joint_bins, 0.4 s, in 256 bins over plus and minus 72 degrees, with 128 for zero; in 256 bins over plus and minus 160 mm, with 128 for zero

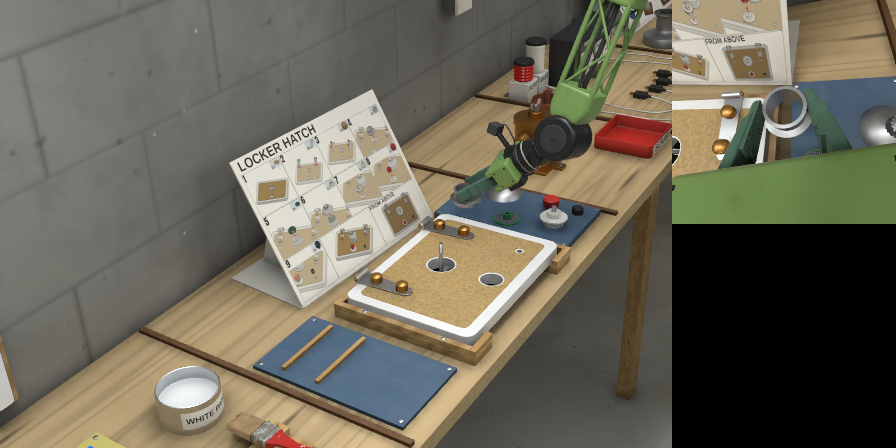R joints -1 43 115 56 -40 157, 927 -107 85, 62 -52 -59, -63 -77 1, 52. Torso joints 644. Base. Camera 1587 1500 979, -20 -85 -48, -96 27 -7

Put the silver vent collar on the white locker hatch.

122 127 119 124 138 119 112 128 128 128 128
